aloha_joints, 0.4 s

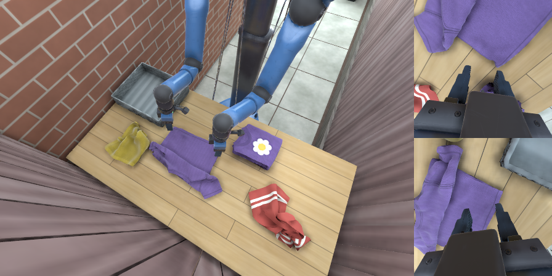R joints -10 15 104 -3 -114 66, 520 -146 126, 10 -2 -99, -83 -55 -7, 45. L joints -11 16 104 0 -114 -50, 522 130 129, 10 -2 -99, -87 -49 -8, 44. Torso joints 702. Base. Camera 816 274 977, -34 -23 -91, -51 86 -3
[-0.194, 0.271, 1.819, -0.005, -1.986, -0.866, 0.47, -0.179, 0.264, 1.820, -0.045, -1.991, 1.146, 0.48, 0.702, 0.000, 0.000, 0.000]

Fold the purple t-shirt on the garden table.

[-0.244, 0.233, 1.782, -0.003, -1.962, -1.062, 0.47, -0.192, 0.229, 1.782, -0.033, -1.968, 1.450, 0.48, 0.702, 0.000, 0.000, 0.000]
